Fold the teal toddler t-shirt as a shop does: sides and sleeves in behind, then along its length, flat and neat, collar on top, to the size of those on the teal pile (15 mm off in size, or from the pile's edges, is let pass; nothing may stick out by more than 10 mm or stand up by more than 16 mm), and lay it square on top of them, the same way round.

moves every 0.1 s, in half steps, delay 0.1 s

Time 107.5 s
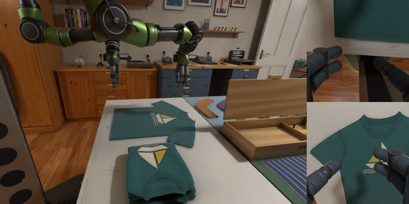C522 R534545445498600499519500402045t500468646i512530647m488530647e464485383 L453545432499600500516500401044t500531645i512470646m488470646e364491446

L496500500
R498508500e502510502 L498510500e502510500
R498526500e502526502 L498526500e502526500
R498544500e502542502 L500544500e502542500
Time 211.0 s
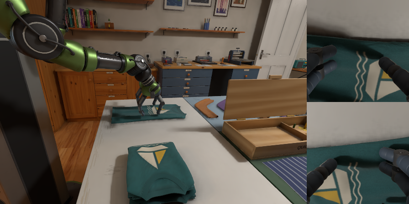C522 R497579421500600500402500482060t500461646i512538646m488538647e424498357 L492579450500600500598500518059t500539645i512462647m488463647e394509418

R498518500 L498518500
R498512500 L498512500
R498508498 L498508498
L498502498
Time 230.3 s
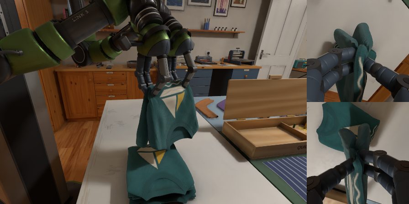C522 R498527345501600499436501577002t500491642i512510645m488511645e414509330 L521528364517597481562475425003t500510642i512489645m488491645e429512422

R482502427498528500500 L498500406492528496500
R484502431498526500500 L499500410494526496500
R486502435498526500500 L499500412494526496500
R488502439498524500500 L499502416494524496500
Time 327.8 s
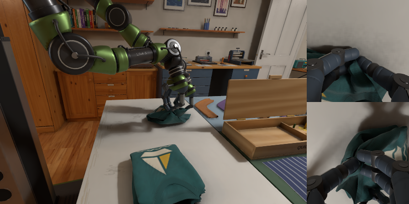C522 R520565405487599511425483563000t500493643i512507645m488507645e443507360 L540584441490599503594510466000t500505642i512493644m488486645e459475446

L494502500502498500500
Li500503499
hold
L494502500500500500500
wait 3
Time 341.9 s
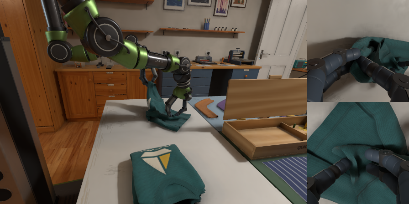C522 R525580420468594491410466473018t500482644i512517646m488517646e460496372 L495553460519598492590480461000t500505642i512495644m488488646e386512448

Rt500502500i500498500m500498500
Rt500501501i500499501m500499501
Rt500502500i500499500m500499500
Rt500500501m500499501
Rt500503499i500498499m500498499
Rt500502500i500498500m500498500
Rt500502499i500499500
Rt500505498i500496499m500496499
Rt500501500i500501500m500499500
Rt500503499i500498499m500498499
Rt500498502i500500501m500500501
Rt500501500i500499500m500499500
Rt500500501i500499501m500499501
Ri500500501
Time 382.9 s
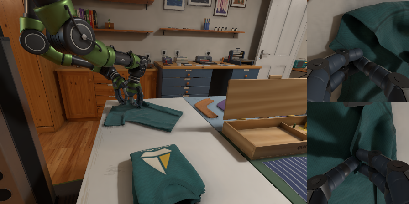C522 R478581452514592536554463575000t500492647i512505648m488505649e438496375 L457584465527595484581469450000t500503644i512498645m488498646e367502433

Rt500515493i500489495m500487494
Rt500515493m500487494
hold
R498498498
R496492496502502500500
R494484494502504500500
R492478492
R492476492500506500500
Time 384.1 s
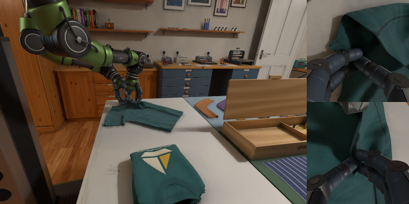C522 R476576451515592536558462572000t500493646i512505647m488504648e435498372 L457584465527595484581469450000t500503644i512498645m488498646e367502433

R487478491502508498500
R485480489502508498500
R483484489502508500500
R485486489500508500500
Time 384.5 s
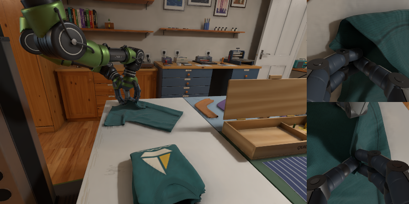C522 R474572450518592536561461569000t500493646i512505647m488504648e433500368 L457584465526595484581469450000t500503644i512498645m488498646e367502433

R485490489500510500500 L500504498
R485492489500510500500
R483496489502510500500 L498502498
R485500489502508500500
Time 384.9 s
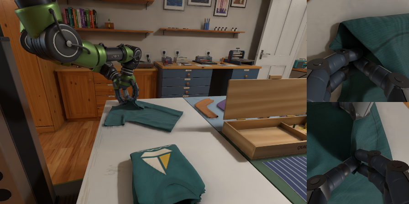C522 R472570448520592535565461566000t500493646i512505647m488504648e431501365 L457584465526595484581469450000t500503644i512498645m488498646e367502433

R485506489502508498500
R487508491502508498500
R487512489500510498500
R489514491500510500500
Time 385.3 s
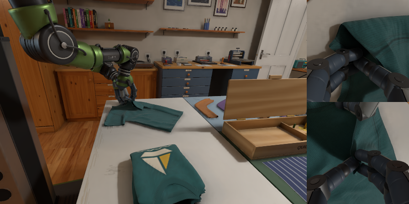C522 R470571446522591535568460562000t500493646i512505647m488504648e429502363 L457584465526595484581469450000t500503644i512498645m488498646e367502433

R492516492500508500500
R492518492502508500500
R492518492502506500500
R494518494502506500500
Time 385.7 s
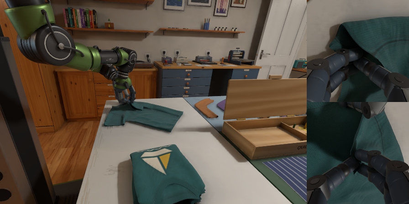C522 R468574445524591533571460558000t500493646i512505647m488504648e428502361 L457584465526595484581469450000t500503644i512498645m488498646e367502433

R494520494500506500500
R496520496500506500500
R496518496500506500500
R498514498
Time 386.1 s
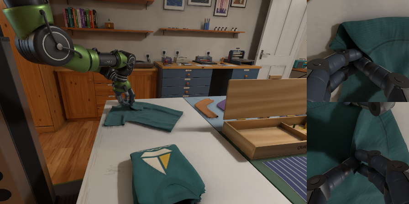C522 R468577444525591533573460555000t500493646i512505647m488504648e427502360 L457584465526595484581469450000t500503644i512498645m488498646e367502433

R498508498
hold
hold
R498502498
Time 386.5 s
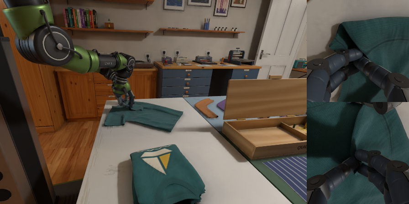C522 R467579444526591533574460554000t500493646i512505647m488504648e427502361 L457584465526595484581469450000t500503644i512498645m488498646e367502433

Rt500512494i500491496m500490495
R498502498t500503497i500500498m500499497
R498502498t500501499i500501499m500502498
R498502496t500491500i500511500m500511499
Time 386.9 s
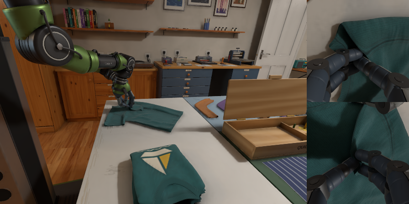C522 R467580444526591533574460554000t500493646i512505647m488505647e427502361 L457584465526595484581469450000t500503644i512498645m488498646e367502433

R498502496t500495500i500505500m500506499
Rt500488500i500512500m500513500
R498502498t500497500i500503500m500504500
R496502498t500490500i500510500m500510500
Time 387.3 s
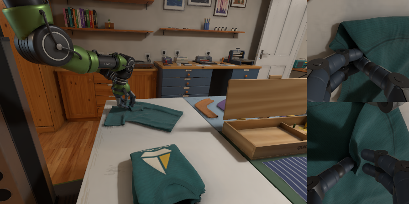C522 R467580443526591533574460554014t500484646i512515647m488515646e427502360 L457584465527595484581469450000t500503644i512498645m488498646e367502433

R496502496t500492500i500508500m500508500
R496498496500500498500m500507500 L498498498t500494497i500503499m500504498
R496492494500498498500 L498494498t500502500i500498501m500498500
R496488494498496498500 L500488498502504500500t500508502i500493502m500493501
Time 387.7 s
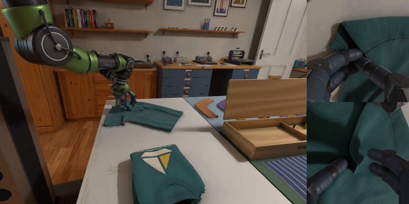C522 R467580443526591533574459554030t500476646i512523647m488523646e427503360 L457584465526595484581469450000t500503644i512497645m488497646e367502433

R496488492498494498500 L500482498502510502500
R496486492498494498500 L500478496504514502500t500507501i500493501m500494501
R497486490500494498500 L500476496504516502500t500504500m500496500
R501486488500492500500 L500474494506516502500
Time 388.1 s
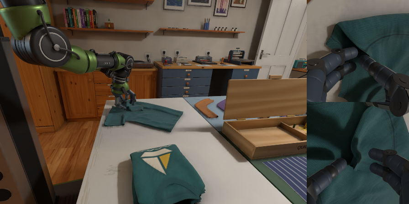C522 R466578442526591532571459557032t500475646i512523647m488524646e426503359 L457581465525596484578470445003t500511645i512490647m488490647e367502433

R503486484500492500500 L500474494506518504500t500502500i500498500m500498500
R507486482498492500500 L502474492506518504500
R509484479498492498500 L501474488504520504500t500502500i500498500m500498500
R515484477498492498500 L501474484506522504500
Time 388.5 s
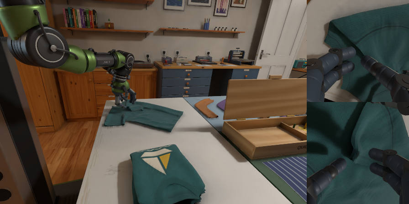C522 R467576440525591533569459560032t500475646i512523647m488524646e425503357 L457577464521597485573474436007t500513645i512488647m488488647e367502434

R518486473498490498500 L501474480506522504500t500502500i500498500m500497500
R524486469498490500500 L500476474506522504500m500498500
R528486464496490500500 L500476468506524504500t500502500i500497500m500497500
R534488462496492500500 L500478462506524504500t500502500i500498500
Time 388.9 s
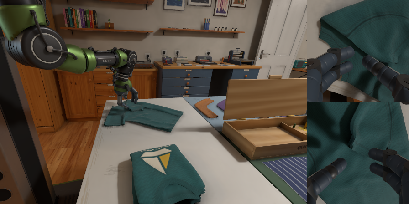C522 R471573435523591534565460565032t500475646i512523647m488524646e425504355 L458573461517598486564478426012t500515645i512486647m488486647e367502435

R538488458496490500500 L499480456506524504500t500503500i500497500m500498500
R543490453496490500500 L499482450506524504500t500502500
R547490451496490500500 L497484444508526504500t500502500i500498500m500498500
R551492449494490500500 L496486436508526504500t500502500
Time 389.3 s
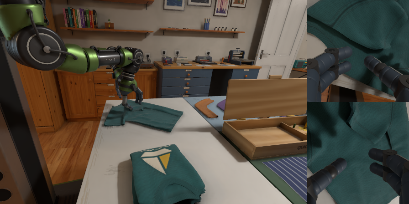C522 R478572428520592533561462570032t500475646i512523647m488524646e426504353 L458569453512598488553483417017t500518645i512483647m488484647e365502438

R553494447494490502500 L494488432506524504500t500503500i500498500m500497500
R557496445492490502500 L494492426506524504500t500502500
R557498443492490502500 L491494422506524504500t500502500i500497500m500497500
R559500440490490503500 L491498418506524504500
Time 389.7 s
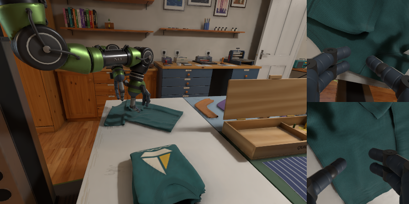C522 R488571419517594531557465575032t500475646i512523647m488524646e428504353 L457568441508599491540488409022t500520645i512482647m488481647e363502441

R559502442490490503500 L491500418504522504500t500502500i500497500m500498500
R557504445490490503500 L491502418504520504500t500502500
R555506447490490503500 L489506420504520504500t500503500i500498500m500498500
R551508449488490505500 L489508422504520504500t500502500
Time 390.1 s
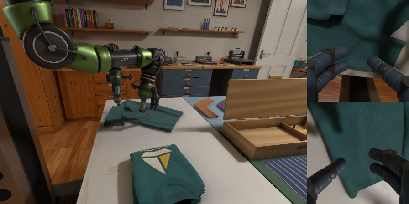C522 R498571409513596526553471580032t500475646i512523647m488524646e432503354 L456568427505600494527493404026t500522645i512479647m488479647e363502446

R549510453488490505500 L490512426504518502500t500502500i500498500m500498500
R544510457486490505500 L490514432504516502500m500498500
R540512462486492503500 L490516438504516502500
R534512468486492503500 L491518446502514502500
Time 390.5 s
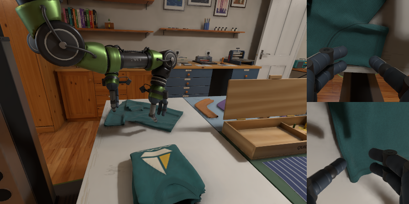C522 R507573401509598520548478585032t500475646i512523647m488524646e439501356 L455570415503600497517497401031t500525646i512477647m488477647e366503451

R528514472486492505500 L493520452502514502500
R525514479486492505500 L492524460502512502500
R519514483486494505500 L494524468502510502500
R513514487488494505500 L497524476502508502500
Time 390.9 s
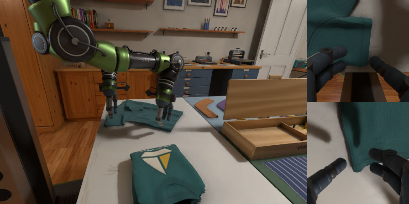C522 R512576396505599513544486589032t500475646i512523647m488524646e445499359 L454574407501600499509499400031t500525646i512477647m488476647e370504452

R509514489488494503500 L497524482502506502500
R506514494488494503500 L497524488502506500500
R504512496490494503500 L496522492
R500508498 L498514496500502500500
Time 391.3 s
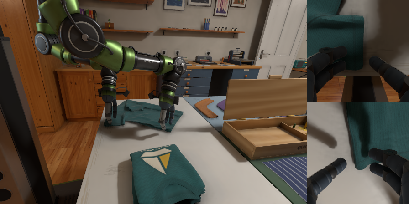C522 R514579394503600505541494591032t500475646i512523647m488524646e450497362 L453579404500600500505500400031t500525646i512477647m488476647e373504451

hold
R498500500498500500500
L498500500
R498498500
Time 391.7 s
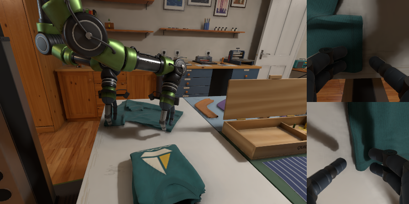C522 R514580394502600503540496591032t500475646i512523647m488524646e451496364 L453580403500600500504500400031t500525646i512477647m488476647e374504451

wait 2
R498502498 L498502500
R498506500 L498506500502500500500
R498510500 L498508500504500500500
R498512500502500500500 L498510500506502500500
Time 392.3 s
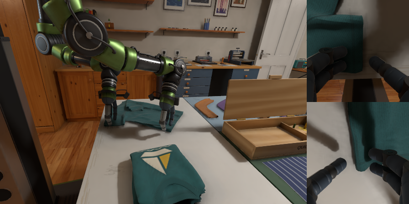C522 R514580394502600503540496591032t500475646i512524647m488524646e452495364 L453580403500600500504500400031t500525646i512477647m488476647e374504451

R498512500 L498512500
R498512500 L498512498504500500500
R498510500 L498510498504500500500
R498508500502500498500 L498508500504500500500
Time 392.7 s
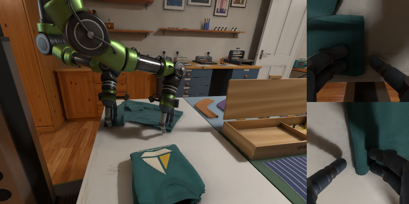C522 R514583394502600504540496591032t500475646i512524647m488524646e452495364 L453583404500600503504503400031t500525646i512477647m488476647e375504451

L500506500
R498502500 L500502500502500500500
hold
hold
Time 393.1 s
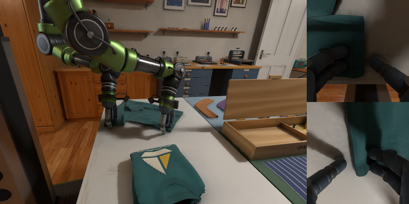C522 R514584394503600505540495591032t500475646i512523647m488524646e452495364 L453584404500600505504505400031t500524645i512477647m488476647e376504451

hold
hold
L498502500
R498502500 Lt500501500
L498504500
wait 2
R498504500t500502500i500498500m500499500 Lt500499500i500502499m500502500
R500504502t500506499i500495499m500496499 L498502502t500496499i500505499m500504499
R500502504t500510497i500493498m500493498 L498502504t500492498i500508498m500507498
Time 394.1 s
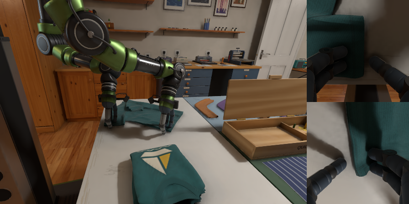C522 R514584394502600504540495591031t500475645i512523647m488524646e453495365 L453584404500600505504505400030t500524645i512477647m488477647e376504451

Rt500514495i500489497m500489497 L498502506t500487496i500511497m500510497
R500500504t500510497i500492498m500492498 Lt500490497
Rt500509497i500491498m500492498 L498500504t500490497i500509498m500508498
R500500504t500506499m500494499 L498500504i500507499m500507499
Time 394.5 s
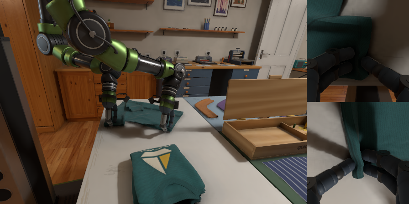C522 R515584395502600505540495591008t500488641i512513644m488514644e453495365 L453584405500600505504505400008t500512642i512488644m488486644e376504451

Rt500506499i500494499m500494499 L498502504t500494499m500506499
R500502504i500495499m500495499 L498504504t500496499i500505499m500505499
R500504504t500504499i500495499 L498504504t500496499i500504499m500504499
R500504506t500505499i500495499m500495500 L498504504t500496499i500504499m500504499
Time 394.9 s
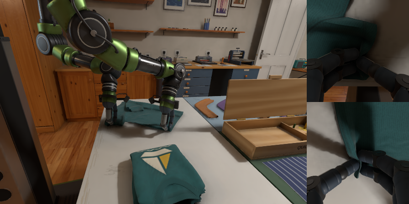C522 R515584396503600505540495591000t500493641i512508644m488509643e454494366 L453585405500600505504505400000t500507640i512493643m488492643e375504451

R500504506 L498504504
Ri500495499m500496499 L498504504i500504499m500504500
R500504504t500507498m500495499 L498504506t500495499
R500504504i500494498 L498504506
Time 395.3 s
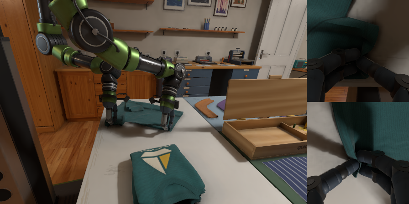C522 R515585397503600505540494591000t500493642i512507644m488507644e455493367 L453585406500600505504505400000t500507641i512495643m488494643e375504451

R500502506 L498504508t500494498i500504499m500504499
Rt500508497m500495498 Li500505499
Lt500494498
R498504500i500493498m500494498 Lm500505499
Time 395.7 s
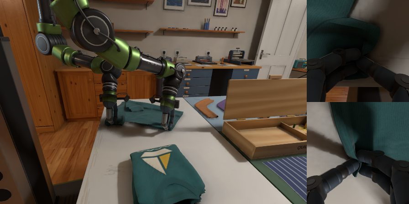C522 R516584397503600505540494591000t500493642i512507644m488507644e455493367 L453585407500600505504505400000t500507642i512495644m488494644e375504451

L496504502t500493497
Li500505498
Lm500505498
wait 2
R498502498 L498496502502502500500
R498498498502498502500 L498490502504504500500
R498496498504498500500t500509496 L498482502506506500500
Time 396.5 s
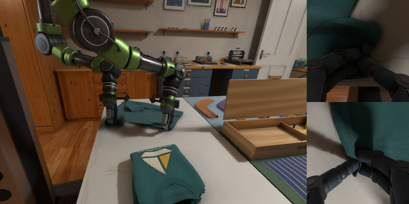C522 R516584397503600505540494591000t500493643i512506644m488507644e455493367 L453584407500600506503506400000t500507642i512495644m488494644e375504451

R496494498504500500500 L500476500508508502500
R496492498504500498500i500493497 L500472502508508500500
R498490498506500498500 L500470502508510500500i500506498
R498488500506500498500m500493497 L500470506508510500500
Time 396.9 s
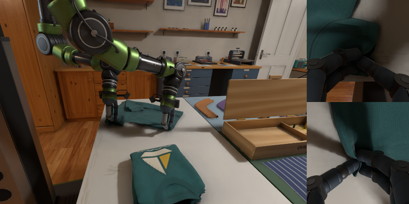C522 R515583397503600507540492591000t500493643i512506645m488507645e454494366 L454580408500600510499510401000t500507642i512495644m488494644e375504451

R498488500506502498500 L502468506508512500500
R500488502506502498500 L505468510508512500500t500492497
R500488502506500498500 L507466512508512500500
R500488502506500498500 L507466514508512500500
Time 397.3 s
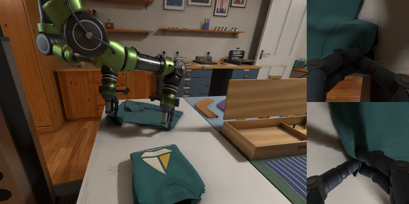C522 R516581398504599511540488591000t500493643i512506645m488507645e452495364 L454575409501599515491515401000t500507642i512495644m488494644e376504451

R500486502506500496500 L507464516508512500500m500506498
R500486504 L507466520508514500500
R502486506506500498500 L509466521508514500500i500507497
R502488506506500498500 L512468525508516500500t500492496
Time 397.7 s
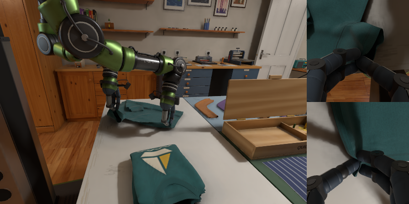C522 R516579398506599514540485590000t500493643i512506645m488507645e450497362 L456569412503598519484519403000t500507642i512495644m488494645e376504450

R502488508 L514470527508516500500
R502488508504502498500 L514472531506516498500
R503488510504502498500 L516472533506516498500
R505490512504502498500 L516476537506516498500
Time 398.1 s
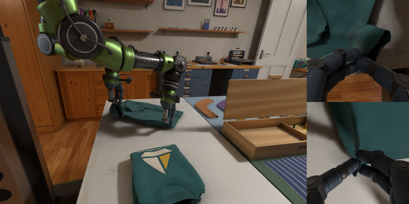C522 R517577400507598517540482590000t500493643i512506645m488507645e449497362 L458563417506597522475523406000t500507642i512495644m488494645e378505449

R505492512504500498500 L518478537506516500500
R507492514 L518482539504516500500
R505492514504500498500 L520486541504516500500
R505494514 L519490543504516498500
